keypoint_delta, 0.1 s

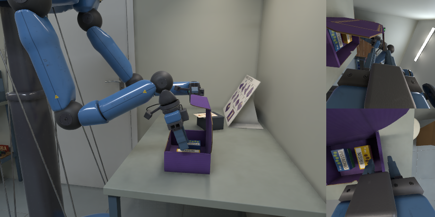R 70 300 717, 34 94 -4, -12 0 -99, 40. L 141 183 978, -11 0 -99, -4 -100 0, 30. Base. Camera 412, 0 24 97, 100 0 0

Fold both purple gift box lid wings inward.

R500500499500501500500501500 L500500499500500499500500499 B500500500
